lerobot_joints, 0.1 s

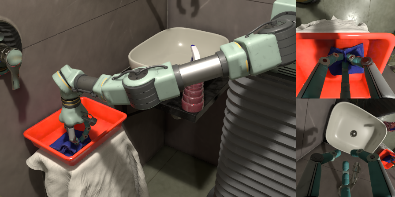R joints 123 19 -108 50 -111 133 70, 591 -198 1166, 0 0 -100, 0 100 0, 30, tips 0 -23 147, 20 12 147, -20 12 147. L joints 66 47 -71 49 106 -96 -29, 566 498 737, 0 0 -100, -53 85 0, 5, tips 0 9 147, 10 -8 147, -9 -7 148. Torso joints 306. Camera -185 1056 1482, 52 -66 -54, -79 -61 -1
{"right_j1.pos": 123.3, "right_j2.pos": 18.7, "right_j3.pos": -108.1, "right_j4.pos": 49.5, "right_j5.pos": -111.2, "right_j6.pos": 133.4, "right_j7.pos": 70.4, "right_grip.pos": 21, "right_thumb_x.pos": 0.0, "right_thumb_y.pos": -23.1, "right_thumb_z.pos": 146.7, "right_index_x.pos": 20.0, "right_index_y.pos": 11.5, "right_index_z.pos": 146.5, "right_middle_x.pos": -20.0, "right_middle_y.pos": 11.5, "right_middle_z.pos": 146.5, "left_j1.pos": 66.1, "left_j2.pos": 47.4, "left_j3.pos": -71.1, "left_j4.pos": 48.8, "left_j5.pos": 106.3, "left_j6.pos": -95.9, "left_j7.pos": -28.8, "left_grip.pos": 4, "left_thumb_x.pos": 0.0, "left_thumb_y.pos": 8.6, "left_thumb_z.pos": 146.5, "left_index_x.pos": 9.5, "left_index_y.pos": -7.5, "left_index_z.pos": 147.2, "left_middle_x.pos": -9.3, "left_middle_y.pos": -6.9, "left_middle_z.pos": 147.6, "t1.pos": 305.9}

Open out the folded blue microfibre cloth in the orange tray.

{"right_j1.pos": 123.3, "right_j2.pos": 18.8, "right_j3.pos": -108.1, "right_j4.pos": 49.5, "right_j5.pos": -111.2, "right_j6.pos": 133.4, "right_j7.pos": 70.4, "right_grip.pos": 21, "right_thumb_x.pos": 0.0, "right_thumb_y.pos": -22.9, "right_thumb_z.pos": 147.0, "right_index_x.pos": 20.0, "right_index_y.pos": 12.0, "right_index_z.pos": 147.2, "right_middle_x.pos": -20.0, "right_middle_y.pos": 12.0, "right_middle_z.pos": 147.2, "left_j1.pos": 65.5, "left_j2.pos": 47.6, "left_j3.pos": -71.1, "left_j4.pos": 49.2, "left_j5.pos": 106.0, "left_j6.pos": -95.2, "left_j7.pos": -28.9, "left_grip.pos": 31, "left_thumb_x.pos": 0.0, "left_thumb_y.pos": -23.3, "left_thumb_z.pos": 122.3, "left_index_x.pos": -28.1, "left_index_y.pos": 16.0, "left_index_z.pos": 109.8, "left_middle_x.pos": 29.1, "left_middle_y.pos": 16.5, "left_middle_z.pos": 108.5, "t1.pos": 306.0}
